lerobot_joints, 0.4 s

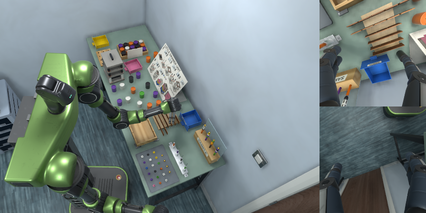R joints 14 2 111 -37 -97 -119, 459 -385 179, 0 0 -100, -9 100 0, 126, tips 0 -75 146, 12 74 147, -12 74 147. L joints 11 16 94 -39 -95 -112, 556 386 181, 3 1 -100, 5 100 1, 126, tips 0 73 146, 12 -71 147, -12 -72 146. Torso joints 732. Base. Camera 367 -498 1669, 6 53 -84, 100 0 7
{"right_j1.pos": 14.2, "right_j2.pos": 2.4, "right_j3.pos": 111.3, "right_j4.pos": -37.4, "right_j5.pos": -96.6, "right_j6.pos": -119.4, "right_grip.pos": 100, "right_thumb_x.pos": 0.0, "right_thumb_y.pos": -74.9, "right_thumb_z.pos": 145.6, "right_index_x.pos": 11.5, "right_index_y.pos": 73.7, "right_index_z.pos": 146.7, "right_middle_x.pos": -11.5, "right_middle_y.pos": 73.7, "right_middle_z.pos": 146.7, "left_j1.pos": 11.4, "left_j2.pos": 15.6, "left_j3.pos": 94.3, "left_j4.pos": -38.9, "left_j5.pos": -95.0, "left_j6.pos": -112.2, "left_grip.pos": 100, "left_thumb_x.pos": 0.0, "left_thumb_y.pos": 72.8, "left_thumb_z.pos": 145.6, "left_index_x.pos": 11.5, "left_index_y.pos": -71.5, "left_index_z.pos": 146.7, "left_middle_x.pos": -11.5, "left_middle_y.pos": -72.2, "left_middle_z.pos": 146.3, "t1.pos": 731.7, "forward.pos": 0.0, "left.pos": 0.0, "turn_left.pos": 0.0}

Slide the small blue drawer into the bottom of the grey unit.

{"right_j1.pos": 14.2, "right_j2.pos": 2.3, "right_j3.pos": 111.3, "right_j4.pos": -37.4, "right_j5.pos": -96.6, "right_j6.pos": -119.4, "right_grip.pos": 100, "right_thumb_x.pos": 0.0, "right_thumb_y.pos": -74.8, "right_thumb_z.pos": 145.6, "right_index_x.pos": 11.5, "right_index_y.pos": 73.6, "right_index_z.pos": 146.8, "right_middle_x.pos": -11.5, "right_middle_y.pos": 73.6, "right_middle_z.pos": 146.8, "left_j1.pos": 10.2, "left_j2.pos": 23.1, "left_j3.pos": 74.5, "left_j4.pos": -42.7, "left_j5.pos": -84.9, "left_j6.pos": -79.5, "left_grip.pos": 100, "left_thumb_x.pos": 0.0, "left_thumb_y.pos": 72.8, "left_thumb_z.pos": 145.5, "left_index_x.pos": 11.5, "left_index_y.pos": -71.8, "left_index_z.pos": 146.4, "left_middle_x.pos": -11.5, "left_middle_y.pos": -72.3, "left_middle_z.pos": 146.3, "t1.pos": 731.7, "forward.pos": 0.1, "left.pos": -0.2, "turn_left.pos": 0.0}
